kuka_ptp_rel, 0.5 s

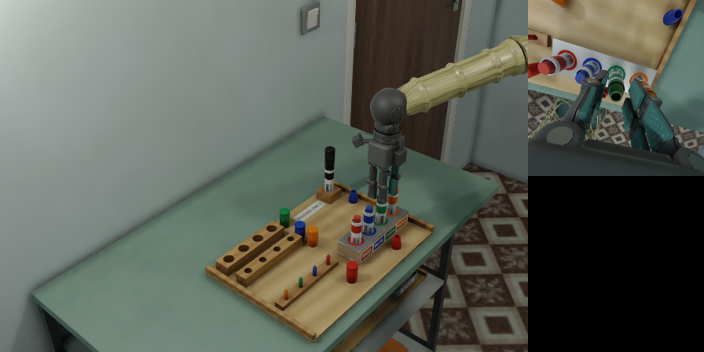R joints 110 51 65 111 99 77 -120, 696 -229 151, 0 0 -100, -5 -100 0, 32. Torso joints 652. Camera 42 979 1105, 54 -63 -56, -77 -64 -3

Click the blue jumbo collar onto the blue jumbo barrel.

PTP_REL {A1 1.06, A2 0.06, A3 0.40, A4 -0.22, A5 1.06, A6 1.00, A7 -0.41}
GRIP(31.9)
